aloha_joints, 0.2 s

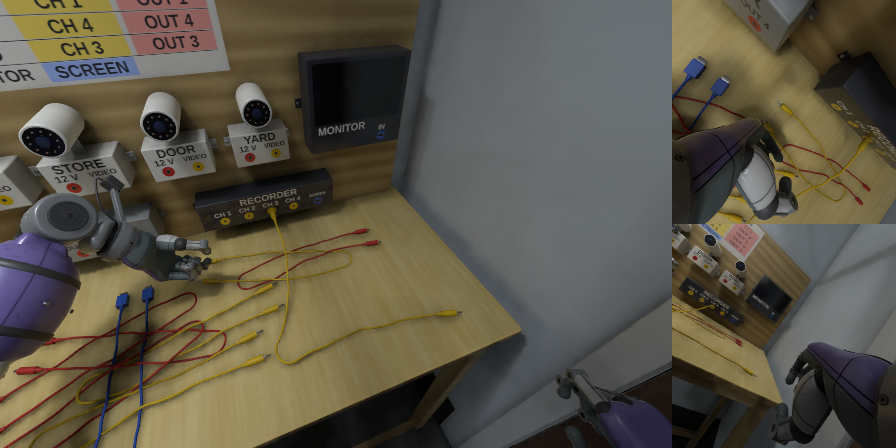R joints -31 6 34 142 80 -26 -51, 287 -300 81, 57 5 -82, 82 7 57, 18, tips 17 24 106, 17 70 108, 6 43 75, -10 40 66. L joints 51 41 -7 91 75 -89 104, 534 235 100, 18 -94 -30, -16 -32 93, 13, tips 17 -27 106, 17 -67 108, 6 -44 74, -10 -40 66. Torso joints 408. Base. Head 0 43. Camera 177 0 514, 74 0 -68, 0 -100 0
[0.886, 0.710, -0.126, 1.585, 1.302, -1.545, 1.821, 0.14, 0.017, -0.027, 0.106, 0.017, -0.067, 0.108, 0.006, -0.044, 0.074, -0.010, -0.040, 0.066, -0.540, 0.109, 0.599, 2.474, 1.399, -0.460, -0.897, 0.18, 0.017, 0.024, 0.106, 0.017, 0.070, 0.108, 0.006, 0.043, 0.075, -0.010, 0.040, 0.066, 0.408, 0.000, 0.000, 0.000, -0.001, 0.742]

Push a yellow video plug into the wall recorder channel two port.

[0.872, 0.749, -0.182, 1.691, 1.202, -1.515, 1.709, 0.13, 0.017, -0.027, 0.107, 0.017, -0.067, 0.108, 0.006, -0.044, 0.074, -0.010, -0.041, 0.065, -0.541, 0.109, 0.600, 2.474, 1.399, -0.460, -0.897, 0.18, 0.017, 0.023, 0.106, 0.016, 0.070, 0.108, 0.006, 0.044, 0.075, -0.010, 0.039, 0.066, 0.408, 0.000, 0.000, 0.000, -0.001, 0.742]
